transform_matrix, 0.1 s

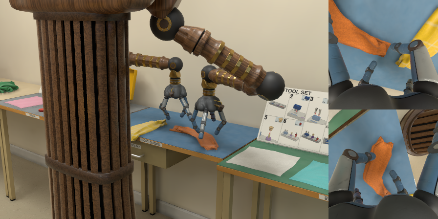R 479 -198 216, 0 1 -100, -32 95 1, 66, tips 0 -43 179, 146 0 158, 0 43 179, -146 0 158. L 583 72 224, 0 0 -100, -94 34 0, 67, tips 0 43 179, 146 0 157, 0 -44 179, -146 0 157. Base. Camera -1061 -1095 795, 77 58 -26, 60 -80 0
right matrix: -0.949 -0.316 0.002 0.479 -0.316 0.949 0.006 -0.198 -0.003 0.005 -1.000 0.216; gripper: 0.066; thumb: 0.000 -0.043 0.179; index: 0.146 0.000 0.158; middle: 0.000 0.043 0.179; ring: -0.146 0.000 0.158
left matrix: -0.342 -0.940 0.003 0.583 -0.940 0.342 -0.002 0.072 0.001 -0.003 -1.000 0.224; gripper: 0.067; thumb: 0.000 0.043 0.179; index: 0.146 0.000 0.157; middle: 0.000 -0.044 0.179; ring: -0.146 0.000 0.157
base: 0.000 0.000 0.000

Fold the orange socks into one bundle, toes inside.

right matrix: -0.985 -0.172 -0.006 0.479 -0.172 0.985 0.001 -0.198 0.005 0.002 -1.000 0.215; thumb: 0.000 -0.044 0.178; ring: -0.146 0.000 0.157
left matrix: -0.470 -0.883 0.002 0.583 -0.883 0.470 -0.002 0.091 0.001 -0.002 -1.000 0.228; thumb: 0.000 0.043 0.178
